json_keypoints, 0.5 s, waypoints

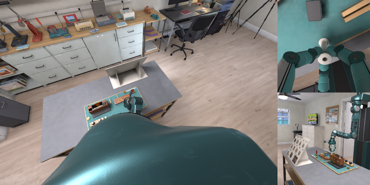R 385 -59 73, 0 0 -100, -82 -58 0, 10, tips 0 -11 153, 12 7 154, -13 7 154. Base. Camera 92 -23 858, 46 -18 -87, -35 -94 0
{"arm": {"points": [384.6, -58.7, 192.8, 397.1, -50.3, 72.8, 372.4, -67.7, 72.8], "thumb": [0.0, -11.5, 153.4], "index": [12.3, 7.1, 153.5], "middle": [-12.7, 7.3, 153.5]}, "base": [0.0, 0.0, 0.000]}

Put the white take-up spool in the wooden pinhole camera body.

{"arm": {"points": [384.6, -58.8, 207.5, 392.9, -53.3, 87.5, 376.6, -64.8, 87.5], "thumb": [0.0, -1.1, 147.0], "index": [-2.8, -1.0, 144.3], "middle": [2.5, -0.8, 144.4]}, "base": [0.1, 0.0, 0.000]}
